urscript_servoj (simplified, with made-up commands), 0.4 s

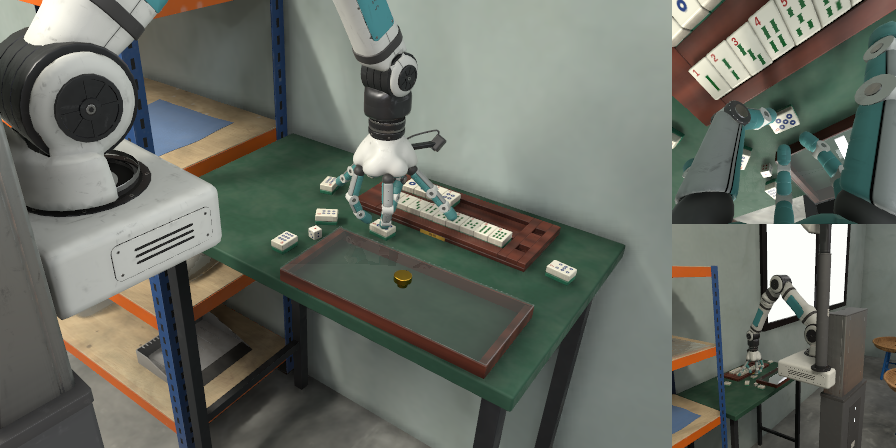R joints 4 40 110 0 30 167, 556 -34 46, 0 0 -100, -99 -16 0, 41, tips 0 -28 147, 113 -36 129, 17 23 146, -17 23 146, -112 -37 130. Torso joints 697. Base. Camera -209 -632 612, 63 58 -52, 68 -73 1
servoj([0.0692, 0.7002, 1.9137, -0.0057, 0.5221, 2.9121])
rq_move(189)
set_thumb([0.000, -0.028, 0.147])
set_index([0.113, -0.036, 0.129])
set_middle([0.017, 0.023, 0.146])
set_ring([-0.017, 0.023, 0.146])
set_little([-0.112, -0.037, 0.130])
set_torso([0.697])
set_base([0.000, 0.000, 0.0000])

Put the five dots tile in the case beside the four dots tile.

servoj([0.0688, 0.7115, 1.9123, -0.0070, 0.5131, 2.9411])
set_thumb([0.000, -0.029, 0.146])
set_little([-0.113, -0.036, 0.128])
